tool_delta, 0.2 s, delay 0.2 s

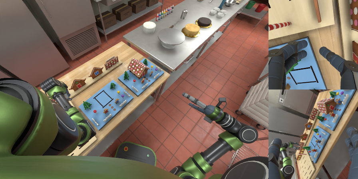R 285 526 254, -57 36 74, 60 80 7, 126, tips 0 -75 146, 12 74 147, -12 74 147. L -508 783 398, 4 99 -12, -39 13 91, 24, tips 0 21 145, 12 -20 147, -12 -20 146. Base. Camera 1773, 0 86 51, 100 0 0

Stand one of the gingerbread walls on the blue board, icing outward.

R500500500500500500500t500500500 L598490525495495463501t500500500i500500500m500500500 B500500500
